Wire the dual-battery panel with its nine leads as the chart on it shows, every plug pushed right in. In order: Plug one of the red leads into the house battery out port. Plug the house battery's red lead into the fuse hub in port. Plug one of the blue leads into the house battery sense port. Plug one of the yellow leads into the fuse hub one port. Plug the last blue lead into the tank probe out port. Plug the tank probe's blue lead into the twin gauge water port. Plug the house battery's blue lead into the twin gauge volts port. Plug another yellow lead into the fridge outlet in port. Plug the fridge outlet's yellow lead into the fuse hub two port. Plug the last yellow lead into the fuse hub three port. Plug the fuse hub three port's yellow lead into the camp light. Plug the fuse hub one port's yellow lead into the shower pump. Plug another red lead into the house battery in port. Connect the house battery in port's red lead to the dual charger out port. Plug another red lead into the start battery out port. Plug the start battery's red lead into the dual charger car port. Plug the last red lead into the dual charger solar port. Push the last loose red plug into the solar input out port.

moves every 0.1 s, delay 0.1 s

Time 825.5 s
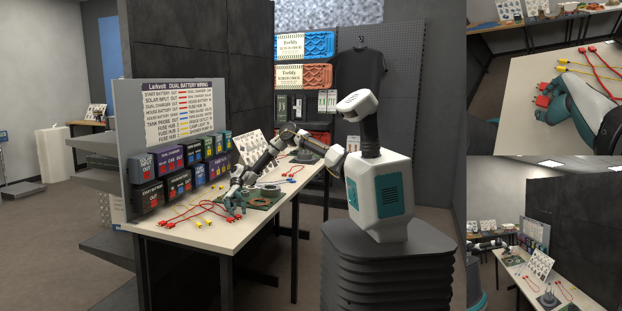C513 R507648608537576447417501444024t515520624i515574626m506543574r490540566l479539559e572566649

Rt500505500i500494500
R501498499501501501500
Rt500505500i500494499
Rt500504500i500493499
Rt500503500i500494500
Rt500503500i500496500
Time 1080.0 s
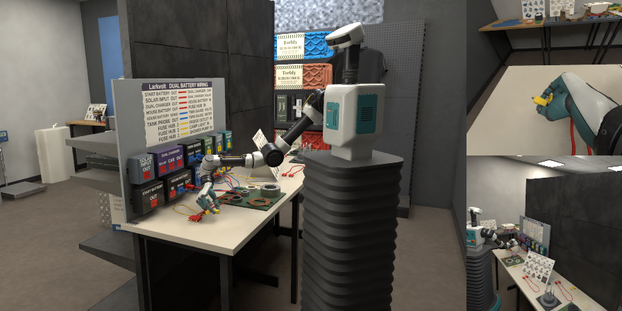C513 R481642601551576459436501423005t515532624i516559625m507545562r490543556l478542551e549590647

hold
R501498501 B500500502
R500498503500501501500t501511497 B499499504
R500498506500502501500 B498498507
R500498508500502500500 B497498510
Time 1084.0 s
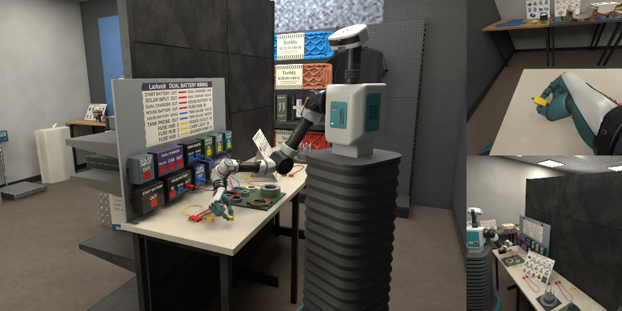C513 R498642583551576459436501423005t515532624i517559625m507546562r490543556l478542551e560601654

R527485474
R526486475t502514496i502486495
R526484476t502516494i502483493
R521475481t503519494i503481492
R515464486t502511497i502488496
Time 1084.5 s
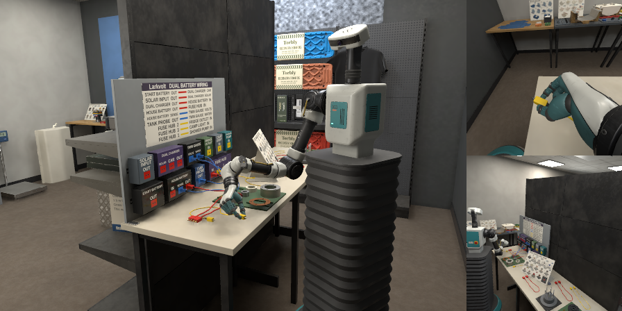C513 R510636572551576459436500423004t515532624i516558625m507546562r490543556l478542551e571606647

R511457491t502513496i502486495
R511456492t502516495i501483493
R511456492t503518494i502481492
R511458491t504521492i504479490
R508472494t504524491i505476489
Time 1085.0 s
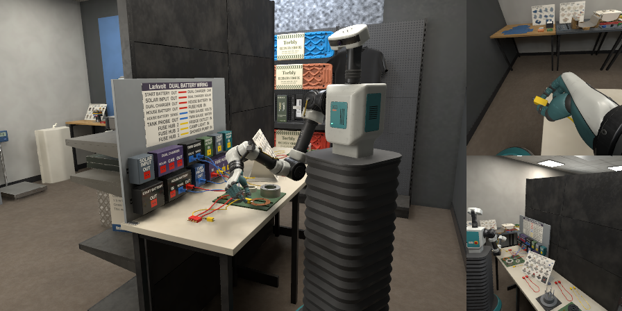C513 R516616567550576459436500423004t514532624i516558625m507545562r490543556l478542551e573607642

R504488497t504525490i505476488
Rt503521492i504479490
Rt502513496i502486495
Rt502510497i502489496
hold
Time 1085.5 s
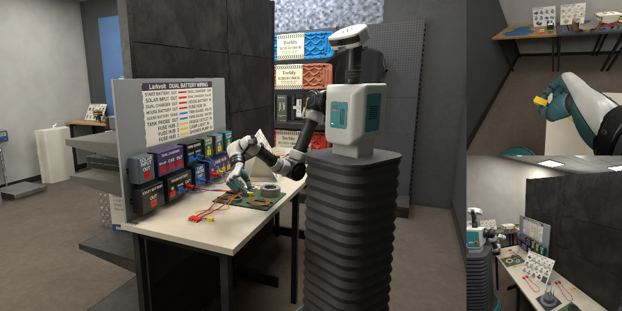C513 R517611567551576459437501423004t515532624i516558625m507545562r490543556l478542551e572606640

hold
R502499498
hold
hold
hold
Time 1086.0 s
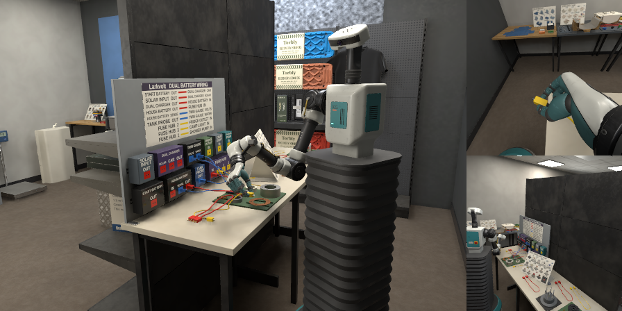C513 R517611566551576459437501423005t515532624i516558625m507545562r490543556l478542551e572606639

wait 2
R500490501500498499500
R500480503500496498500
R499466506499492498500
R500457508499490497500
R500446511499488497500t502512497i501488496
R500440512499488497500
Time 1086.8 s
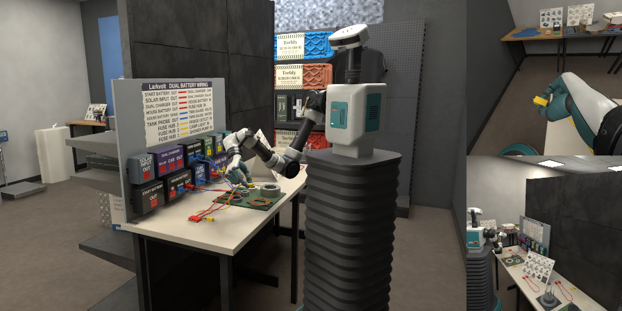C513 R516600569556574463444502417005t515532624i516558625m507545562r490543556l478542551e564603642

R501436513499488498500t502515495i502485494
R501435512498489499500t502518494i503482492
R502436511498491500500t503520493i504480491
R502435510497493500500t503523492i504478490
R502436509496495500500t503515495i502485494
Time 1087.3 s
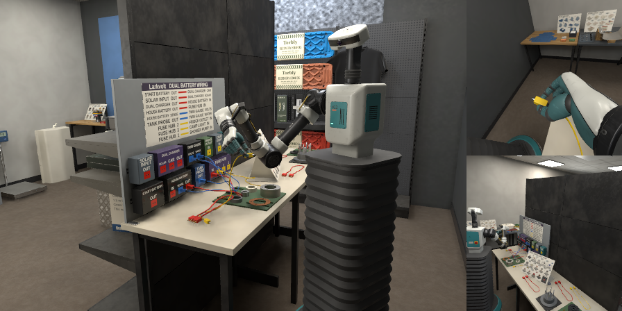C513 R516570575564572473460501408004t515532624i516558625m507545562r490543556l478542551e544589646

R502435509496496500500t503511497i499488495
R502435508495497500500t505511497
R502435508494499499500t504511497i501490496
R503436507493500498500
R503436506493501498500t502511497
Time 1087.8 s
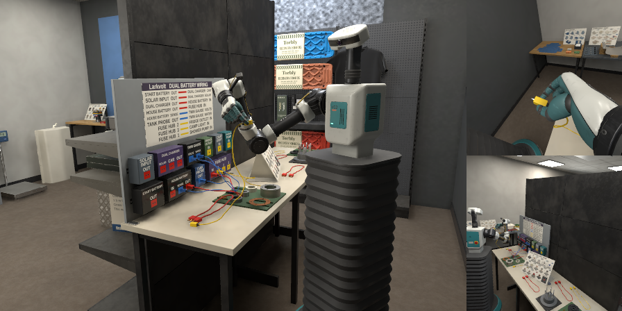C513 R516539579566570471466494406005t515532624i517558625m507545562r490543556l478542551e530572648

R503436505492502497500
R503436504491502495500
R503436504490503493500t501511497
R503437504490502491500
R502444503493501488500t501513497i502488496
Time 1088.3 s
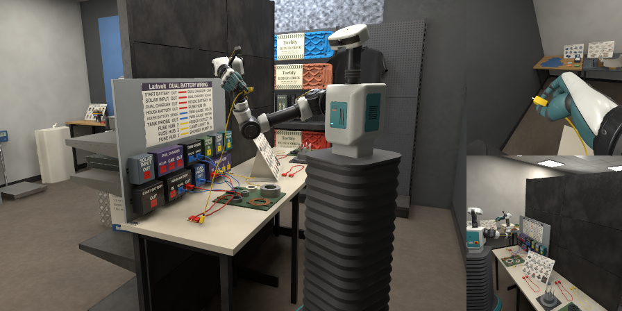C513 R517508582569560460462484409005t516532624i516558624m507545562r490543556l478542551e522555648

R502453502496499485500t502511497i502489496
R501467499499498486500
R501481498501498489500
R501491498
R502496499500499497500
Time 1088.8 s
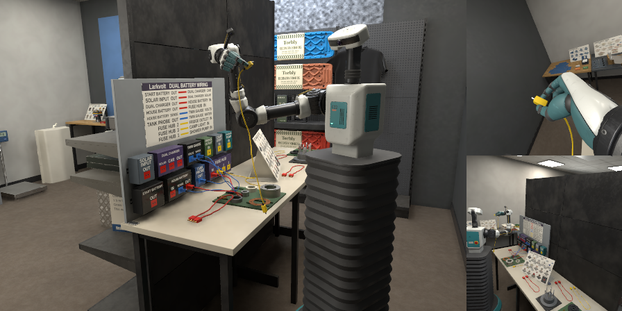C513 R517488583580543458460487409005t515532624i516558625m507545562r490543556l478542551e519544645

hold
R502499500500500500500
R502499500
hold
hold
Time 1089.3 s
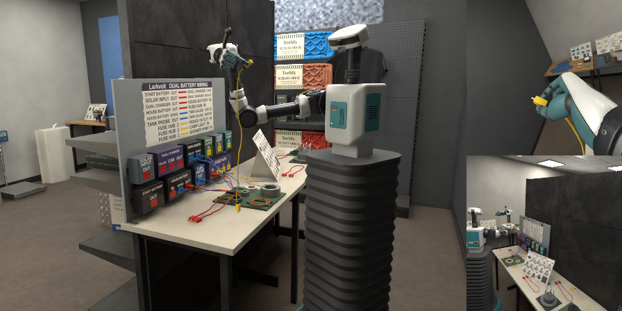C513 R517487583582541459460488409005t515532624i516558625m507545562r490543556l478542551e519544644

hold
hold
Rt501511497
hold
hold
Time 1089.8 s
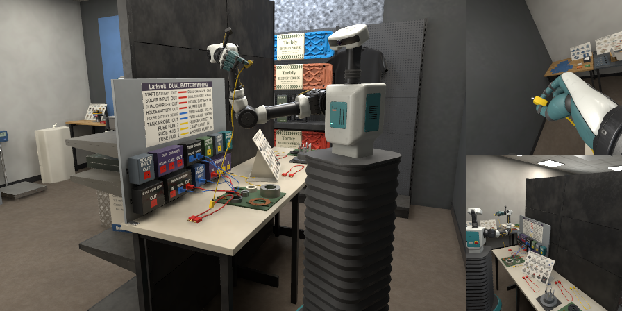C513 R517488583582541459460488409005t515532624i516558625m507545562r490543556l478542551e519544644

hold
hold
hold
hold
hold
